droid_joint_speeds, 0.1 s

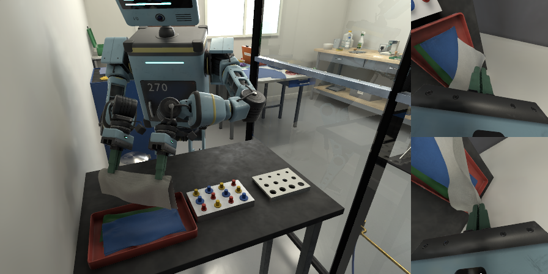R joints 55 -2 -33 94 -3 -98 129, 590 -67 202, 63 -6 -78, 77 -10 63, 2. L joints 84 25 -74 94 37 -79 -29, 608 91 201, 63 -4 -77, 77 -8 63, 2. Torso joints 491. Base. Camera 1183 301 629, -89 -11 -45, -11 99 -2

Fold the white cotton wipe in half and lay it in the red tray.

[0.03, 0.10, 0.04, -0.14, 0.26, 0.49, -0.36, 0.97, -0.03, -0.13, -0.03, -0.04, -0.32, -0.29, 0.45, 0.97, 0.000, 0.000, 0.000, 0.00]
